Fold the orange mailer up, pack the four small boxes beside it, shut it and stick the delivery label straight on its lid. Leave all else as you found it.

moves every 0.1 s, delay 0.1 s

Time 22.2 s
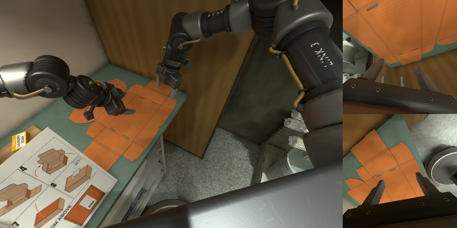C553 R494626377486599503578513438080e549530344 L457620352534581547457469585080e378551297

R507516501500461489500e476517499 L504511470493520514500
R507515503501459496500e492513501 L505511471493520514500
R507515504500457500500e502514503 L505513471493520514500
R505514504500457501500e503514503 L504513472494520513500
R504514505500457502500e504514503 L502515472494521513500
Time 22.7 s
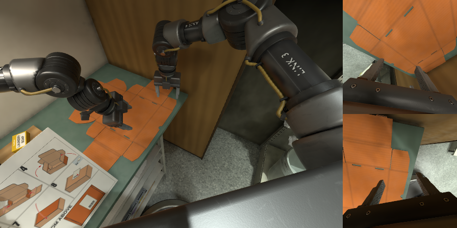C553 R497633378499600499600501503080e543537345 L459626338526593526497474596080e385546303

R504514505500457502500e502512502 L501517473493521513500
R506513506500457501500e502512502 L502517475493520514500
R506512507500457501500e498513501 L502518476493520514500
R506512507500459501500e498513501 L501519477494519513500
R505512507500463501500e497514500 L501521478494518512500
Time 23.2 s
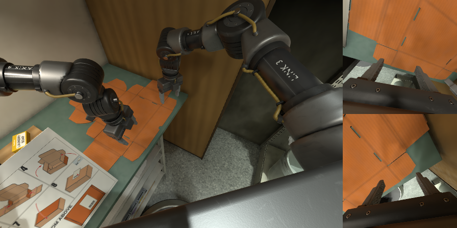C553 R499640381498600497571504570080e543544345 L460635325510599509536488593080e399545310

R504513507500476501500e498513501 L502522479497511507500
R504512508e498514500 L503522480
R505512508 L503521481
R505512507 L503521483
R504513505 L502519488
